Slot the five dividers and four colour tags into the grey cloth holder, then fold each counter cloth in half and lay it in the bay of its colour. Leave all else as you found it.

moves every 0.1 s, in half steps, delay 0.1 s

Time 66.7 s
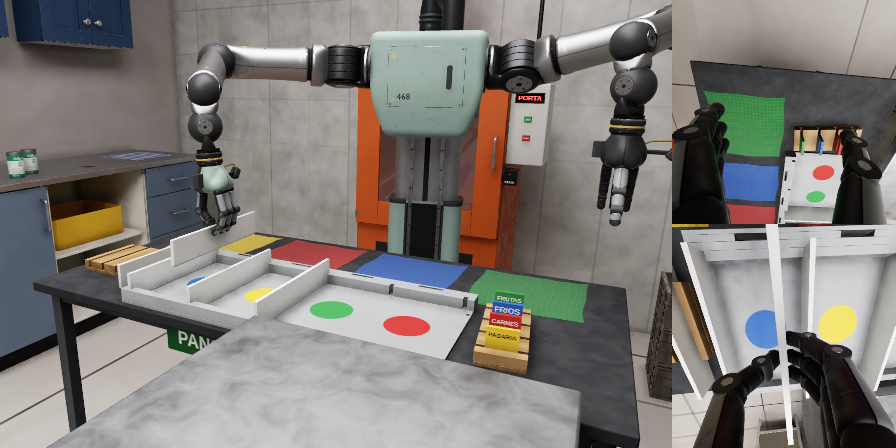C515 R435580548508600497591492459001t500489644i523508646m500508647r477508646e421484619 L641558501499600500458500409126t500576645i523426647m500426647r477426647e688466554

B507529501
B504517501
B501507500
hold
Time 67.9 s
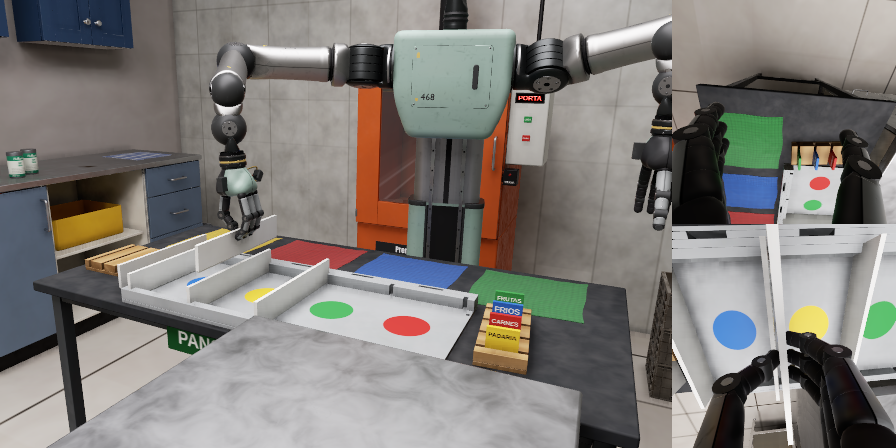C515 R447580541508600497591491460001t500489645i523508646m500508647r477508646e434484612 L654558495499600500458500409126t500576645i523426647m500426647r477426647e700466548

R522498491
R539498479
R552498472
R566496465
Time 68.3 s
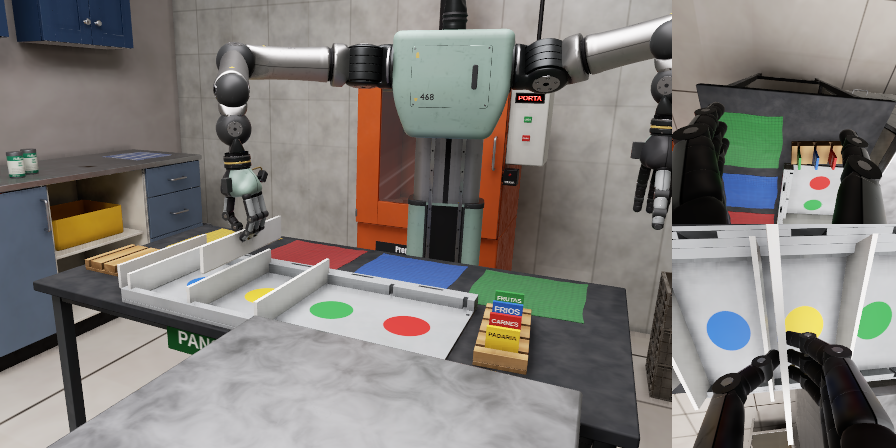C515 R451580539508600497591491460001t500489645i523508646m500508647r477508646e435485609 L654558495500600500458500409126t500576645i523426647m500426647r477426647e700466548

R575496461
R577498460498502499500
R580498459e521496439
R579496460e527494435
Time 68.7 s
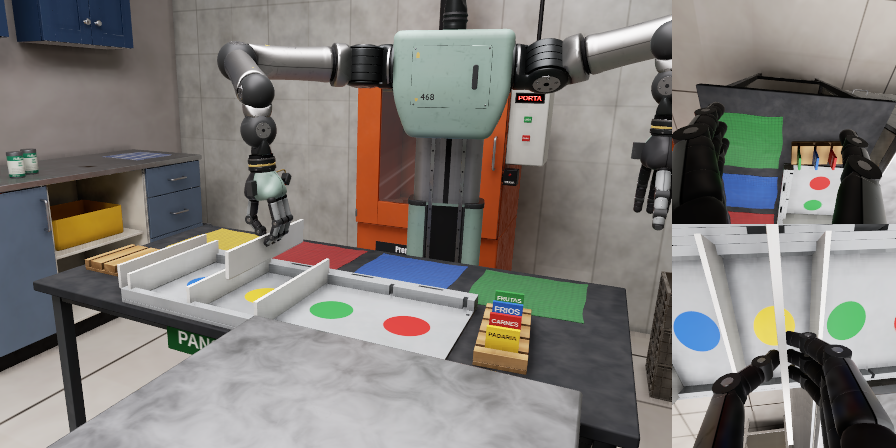C515 R467580530508600497591491459001t500489645i523508646m500508647r477508646e438485598 L654558495500600500458500409126t500576645i523426647m500426647r477426647e700466548

R578496458e530502433
R578498458499500497500e536504435
R578498458e536502435
R580498459e543502434
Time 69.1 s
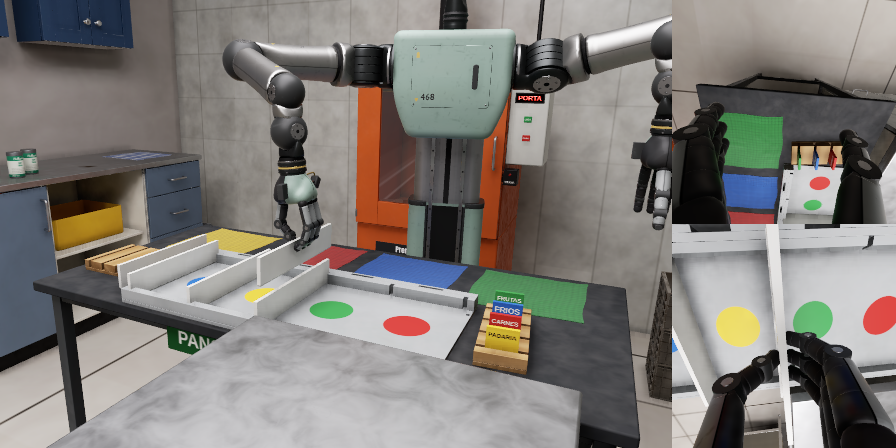C515 R484580521509600497591491459001t500489645i523508646m500508647r477508646e444485584 L654558495500600500458500409126t500576645i523426647m500426647r477426647e700466548

R580498459e547504434
R578496458498502499500
R576498461
R576500461
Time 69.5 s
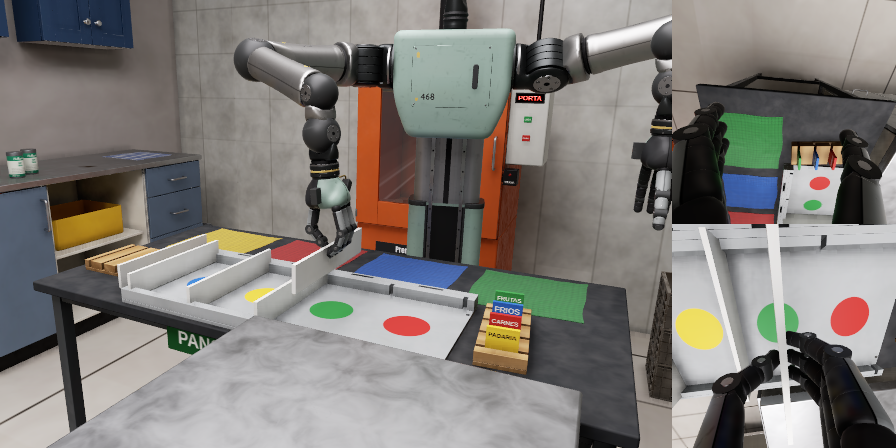C515 R503580510509600496590490458001t500489645i523508646m500508647r477508646e457486568 L654558495500600500458500409126t500576645i523426647m500426647r477426647e700466548

R574506462
R553528472
R532550484
R512554497e521528484
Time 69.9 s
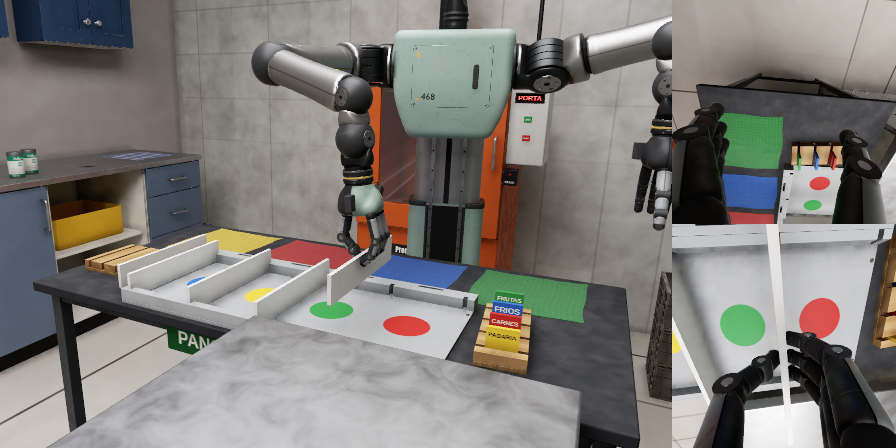C515 R517583503509600496590491458001t500489645i523508646m500508647r477508646e466488560 L654558495499600500458500409126t500576645i523426647m500426647r477426647e700466548

R501546503e513522491
R496530503
R500520504
hold
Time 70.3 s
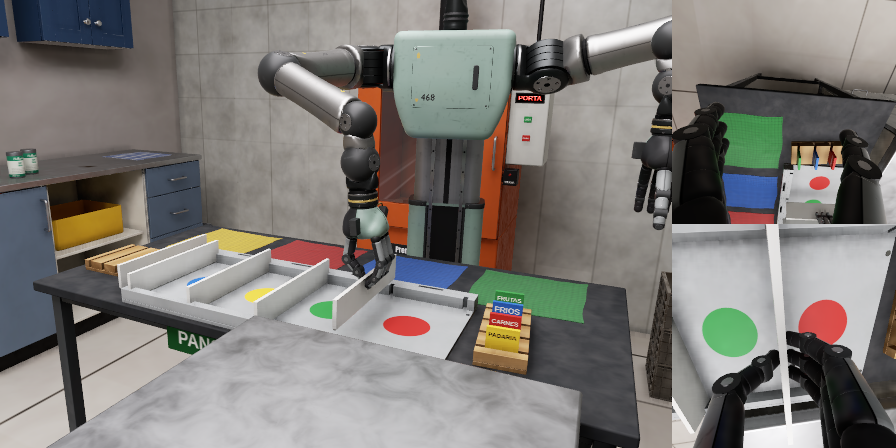C515 R518593502509600496590490458001t500489645i523508646m500508647r477508646e469493558 L654558495499600500458500409126t500576645i523426647m500426647r477426647e700466548

R499500502
hold
hold
hold
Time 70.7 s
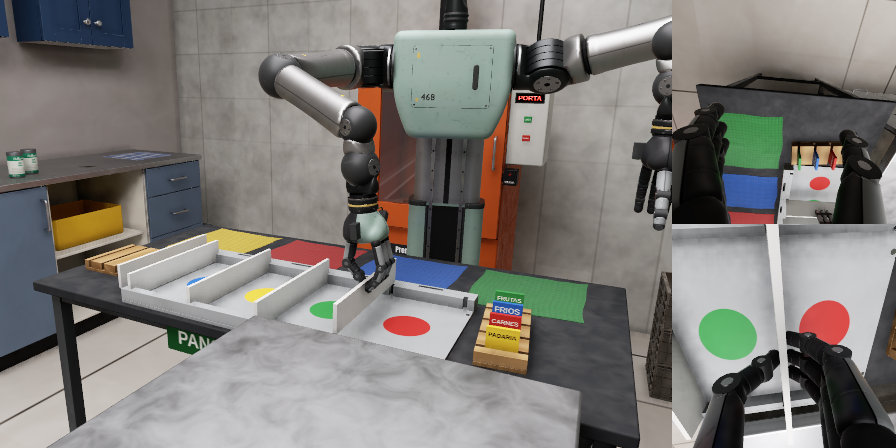C515 R518594502509600496590490458001t500489645i523508646m500508647r477508646e469494558 L654558495499600500458500409126t500576645i523426647m500426647r477426647e700466548

hold
R497498501
hold
R496498503501500498500
R496500503
R496504503m500481490r500482490
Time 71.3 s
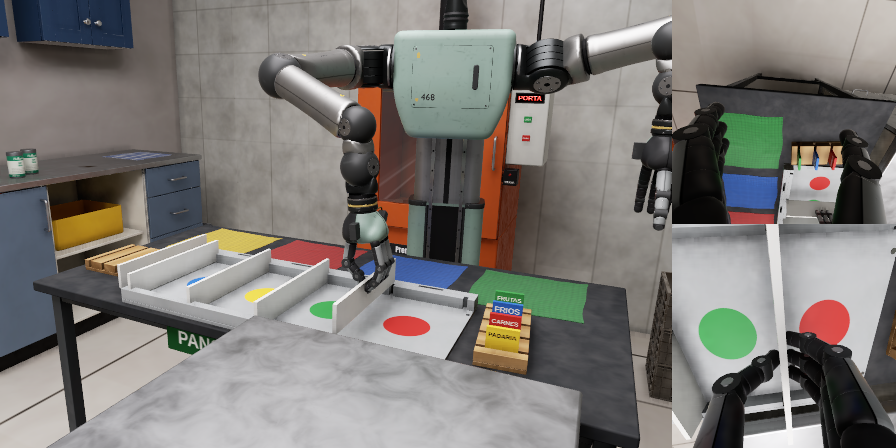C515 R518595502509599497590490458001t500489645i523508646m500508647r477508646e469494558 L654558495499600500458500409126t500576645i523426647m500426647r477426647e700466548

R498504504
R501504503
R501504503
R499504502
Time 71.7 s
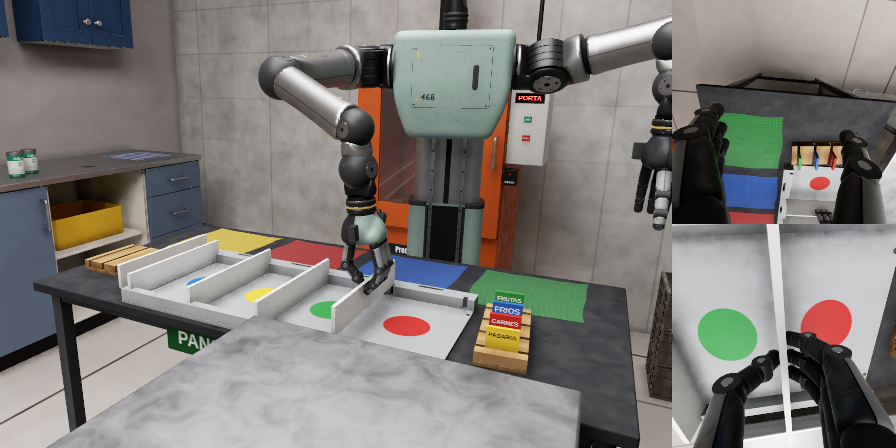C515 R518596502510599497590490458001t500489645i523508646m500508647r477507646e469495558 L654558495499600500458500409126t500576645i523426647m500426647r477426647e700466548

R496502503
R498500504
hold
hold
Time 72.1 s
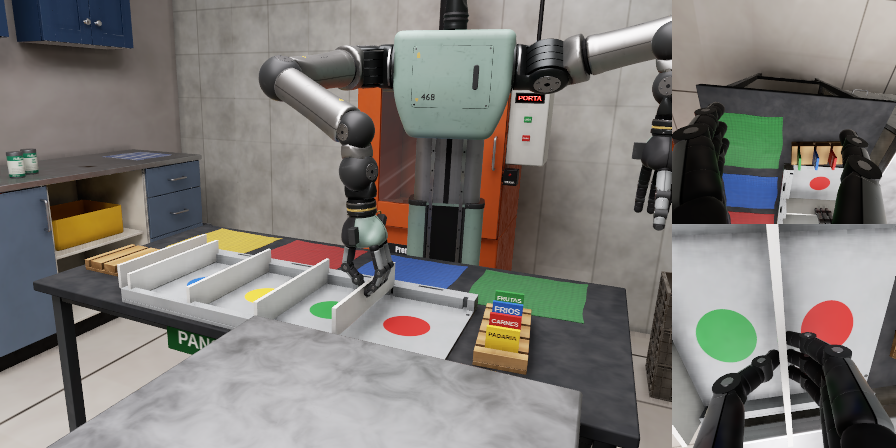C515 R518597502510599497590490458001t500489645i523508646m500508647r477507646e469496558 L654558495499600500458500409126t500576645i523426647m500426647r477426647e700466548

hold
R499502502
R499508502
R496510503
R497508501
R496510500
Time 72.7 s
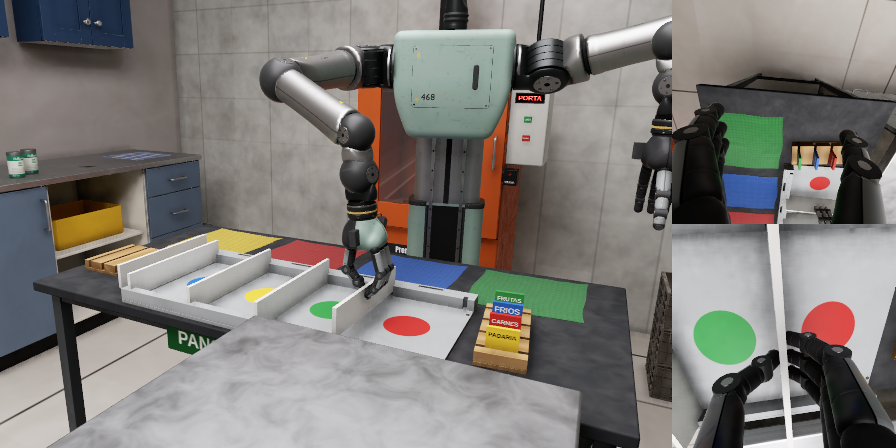C515 R518598502510599496590490458001t500489645i523508647m500508647r477507646e470497558 L654558495499600500458500409126t500576645i523426647m500426647r477426647e700466548

R496510500
R496512500
R499512502
R499508502
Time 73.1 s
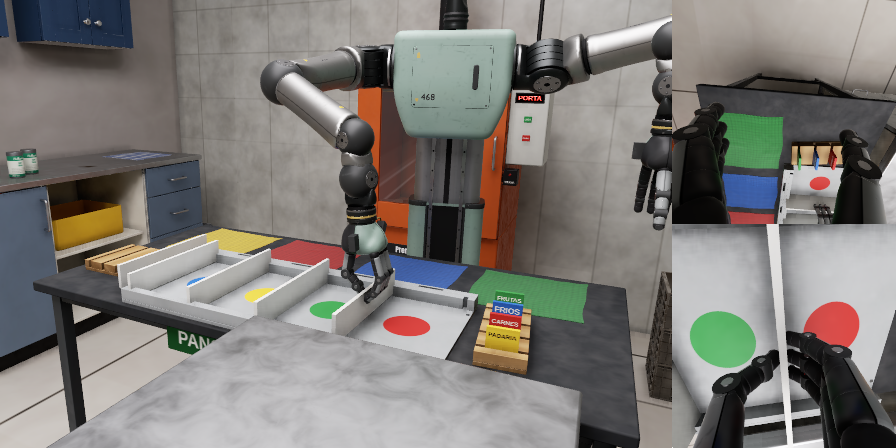C515 R518601502510599497590490458001t500489644i523508647m500508647r477508646e470498558 L654558495499600500458500409126t500576645i523426647m500426647r477426647e700466548

R498506504
R498504504
hold
hold
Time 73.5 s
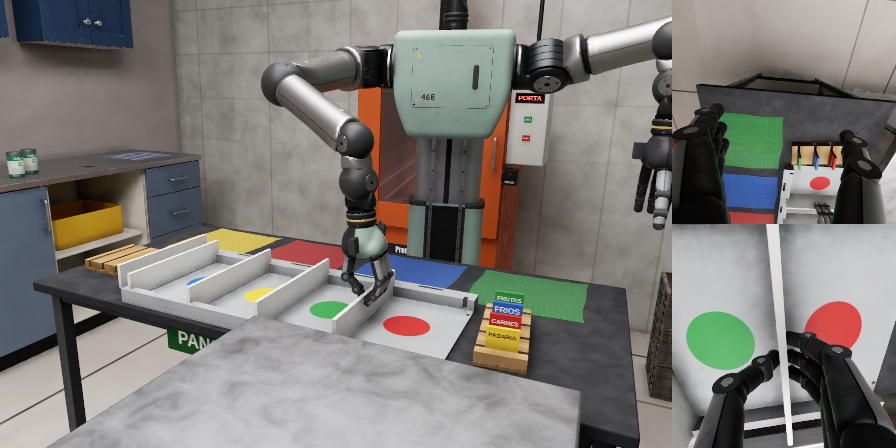C515 R518602502510599497590490458001t500489644i523508646m500508647r477508646e470499558 L654558495499600500458500409126t500576645i523426647m500426647r477426647e700466548

Rt500524487i500486494m500485493r500486493
R498500504t500508497i500495498m500495498r500495498
Rt500499500i500501500m500501500r500501500
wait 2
Rt500500499i500501500m500501500r500501500
Rt500498500i500503500m500503500r500503500
Rt500493500i500508500m500509500r500508500
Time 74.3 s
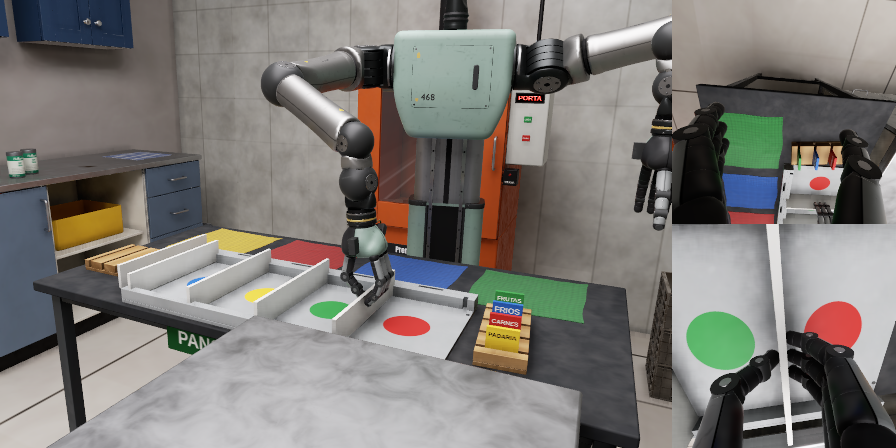C515 R518602502510599497590490458006t500486645i523510647m500510647r477510646e470499558 L654558495499600500458500409126t500576645i523426647m500426647r477426647e700466548

Rt500489500i500510500m500510500r500509500
Rt500493500i500507500
Rt500497500
Rm500501499
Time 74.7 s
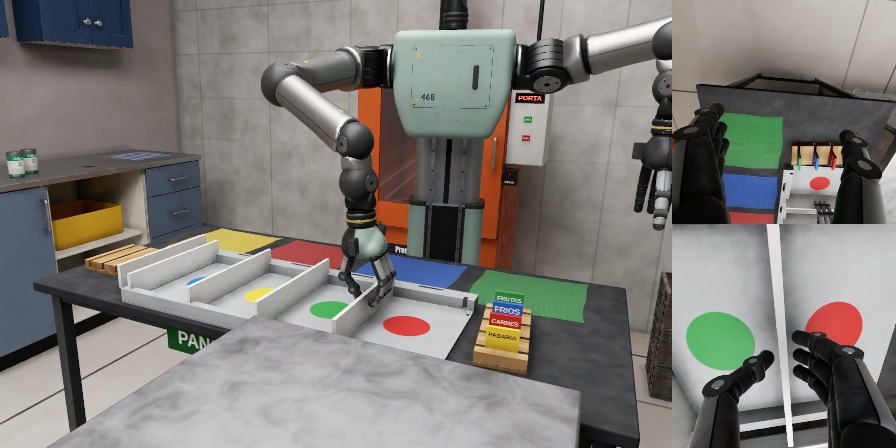C515 R518602502510599497590490458023t500478645i523519647m500519647r477518646e470499558 L654558495499600500458500409126t500576645i523426647m500426647r477426647e700466548

hold
R497494501
R497486501
R499476502
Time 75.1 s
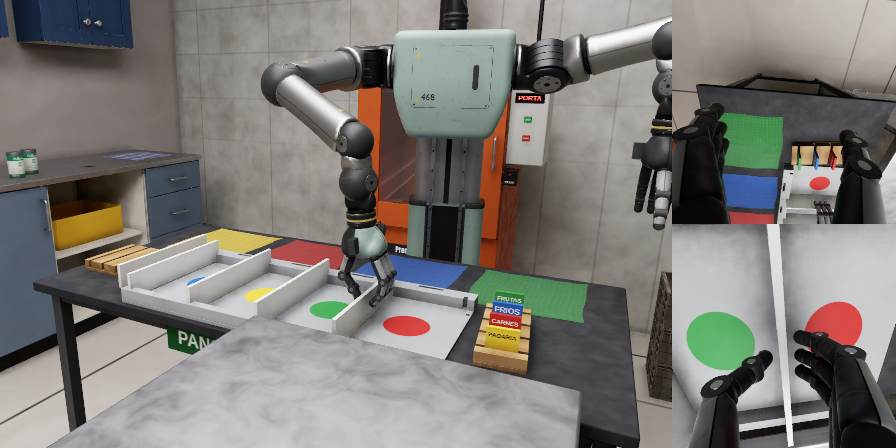C515 R518602502510599497590490458024t500478645i523520647m500520646r477519646e470499558 L654558495499600500458500409126t500576645i523426647m500426647r477426647e700466548

R501468503
R498456504
R490444506e489464504
R477446516
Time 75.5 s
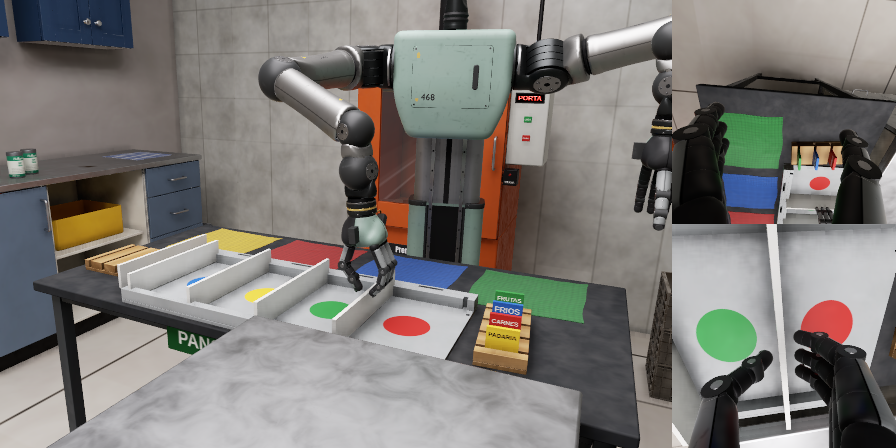C515 R518595502510599496590490458024t500478645i523520647m500520646r477519646e469495558 L654558495499600500458500409126t500576645i523426647m500426647r477426647e700466548

R450462529
R431484542
R421494544
R421498544
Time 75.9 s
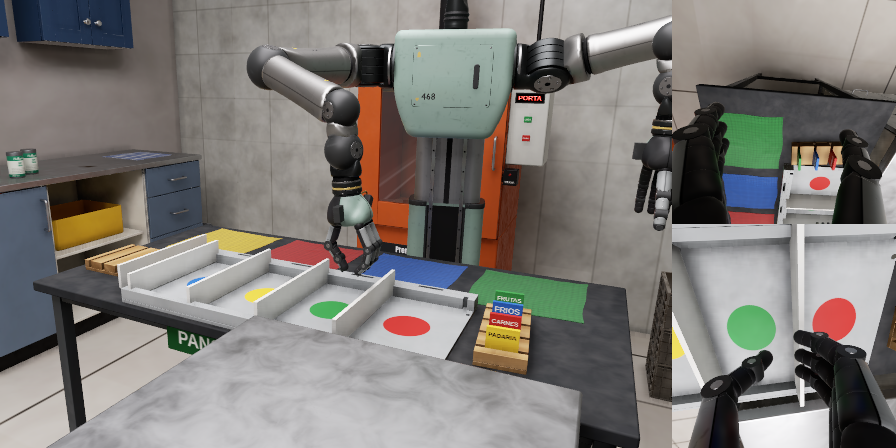C515 R507587509510599496590490458024t500478645i523520647m500520646r477520646e457489568 L654558495499600500458500409126t500576645i523426647m500426647r477426647e700466548

R422500547
R425500546499500502500
R423498545e461488552
R423498545
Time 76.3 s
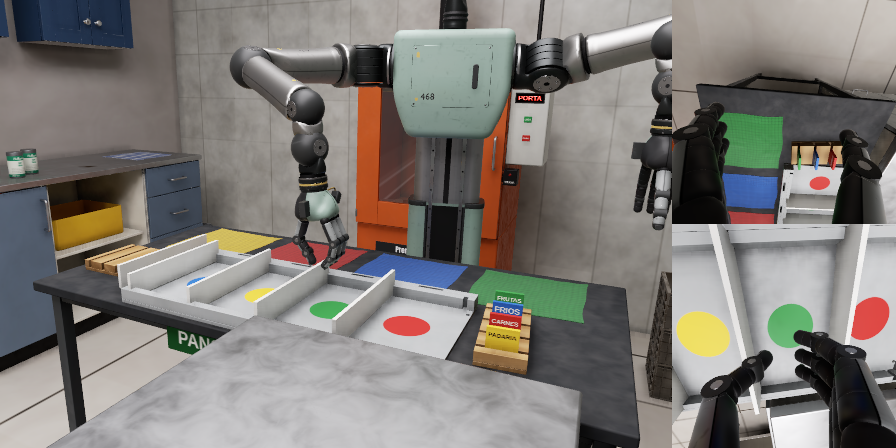C515 R492587517510599496590490458024t500478645i523520647m500520646r477520646e449489578 L654558495499600500458500409126t500576645i523426647m500426647r477426647e700466548

R425498546
R425498546
R423498545
R423500545
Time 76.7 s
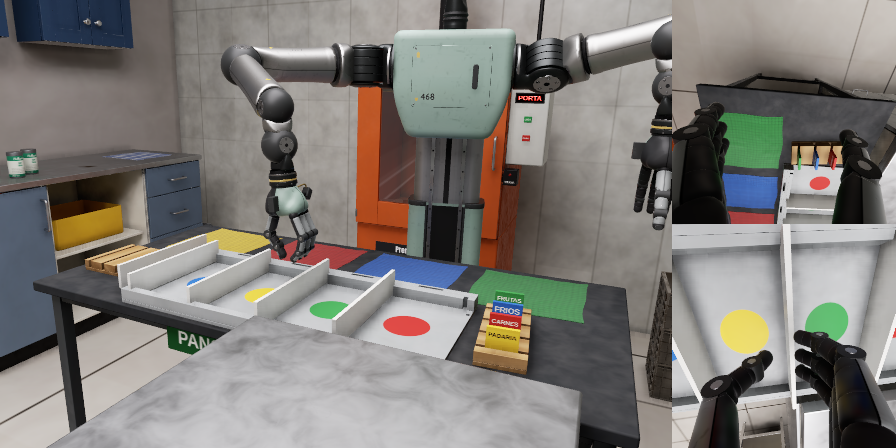C515 R475587526510599496590490458024t500478645i523520647m500520646r477520646e441487591 L654558495499600500458500409126t500576645i523426647m500426647r477426647e700466548

R425500546
R425498546501500503500
R425498544
R425498546e490494544 Le495500496
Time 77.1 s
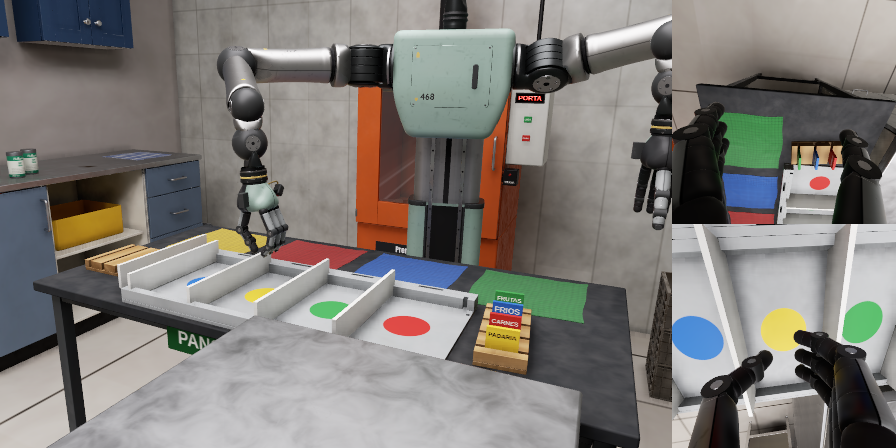C515 R456587536509600496590490458024t500478645i523520647m500520646r477520646e435487607 L654558495499600500458500409126t500576645i523426647m500426647r477426647e700466548

R422498547e488494543
R425498546e493496541
R426498547
R425498546
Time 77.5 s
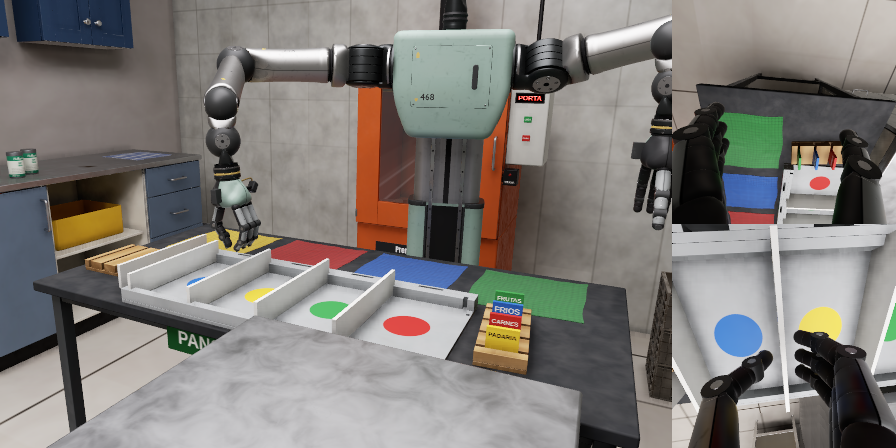C515 R442587545509600496590490458024t500478645i523520647m500520646r477520646e433487615 L654558495500600500458500409126t500576645i523426647m500426647r477426647e700466548

R425498544
R425498546
R427498545
R427498545501500503500
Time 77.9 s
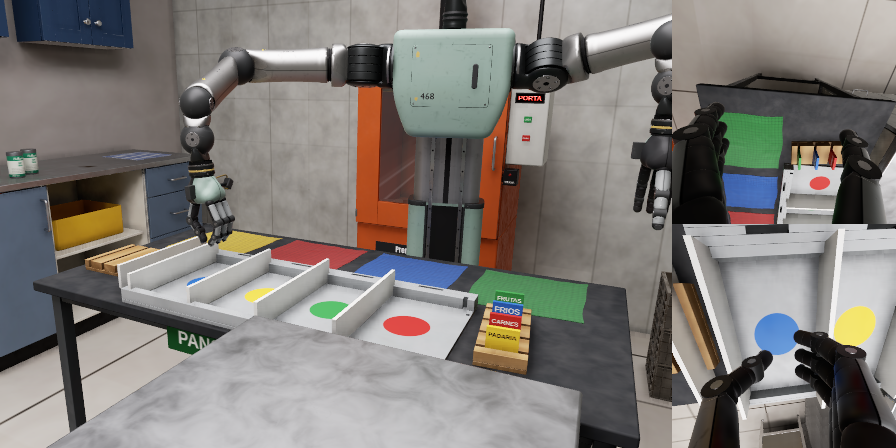C515 R425587554509599496590490458024t500478645i523520647m500520646r477520646e433487623 L654558495500600500458500409126t500576645i523426647m500426647r477426647e700466548

R426498547
R427498545
R425498546
R427502545
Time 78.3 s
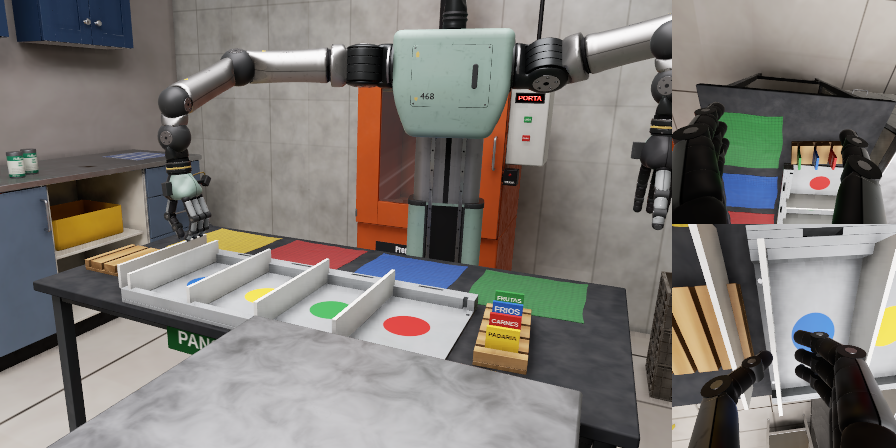C515 R408587563509600496590491458024t500478645i523520647m500520646r477520646e432488627 L654558495500600500458500409126t500576645i523426647m500426647r477426647e700466548

R436512540
R449524531
R473538518
R493540505
